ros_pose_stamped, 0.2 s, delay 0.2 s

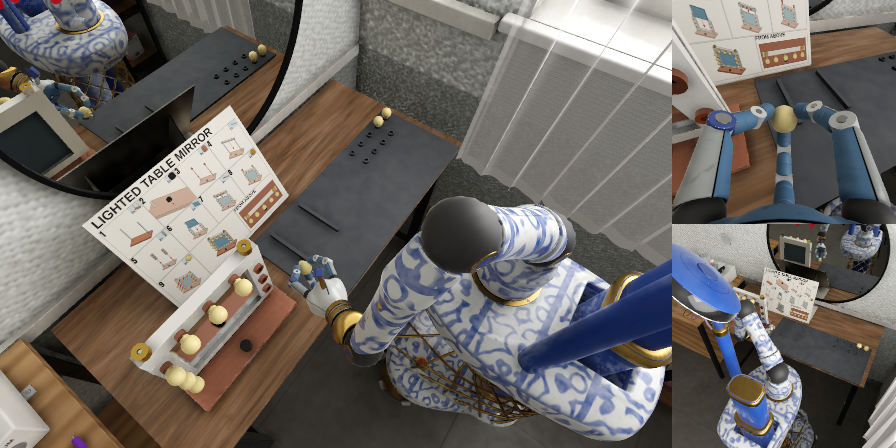R 437 265 98, 86 -34 -39, -49 -76 -43, 25, tips 0 -20 146, 18 10 146, -18 10 146. Base. Camera 171 507 905, 30 -41 -86, -80 -60 0
pose: {position: {x: 0.4372, y: 0.2648, z: 0.0977}, orientation: {x: -0.756, y: 0.348, z: -0.553, w: 0.032}}
gripper: {position: 0.0250}
thumb: {thumb_x: 0.0000, thumb_y: -0.0205, thumb_z: 0.1458}
index: {index_x: 0.0179, index_y: 0.0102, index_z: 0.1459}
middle: {middle_x: -0.0178, middle_y: 0.0101, middle_z: 0.1459}
base: {forward: 0.0000, left: 0.0000, turn_left: 0.000}

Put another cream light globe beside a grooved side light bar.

pose: {position: {x: 0.4152, y: 0.3486, z: 0.0943}, orientation: {x: -0.792, y: 0.210, z: -0.554, w: 0.148}}
gripper: {position: 0.0103}
thumb: {thumb_x: 0.0000, thumb_y: -0.0109, thumb_z: 0.1415}
index: {index_x: 0.0051, index_y: 0.0028, index_z: 0.1392}
middle: {middle_x: -0.0049, middle_y: 0.0027, middle_z: 0.1393}
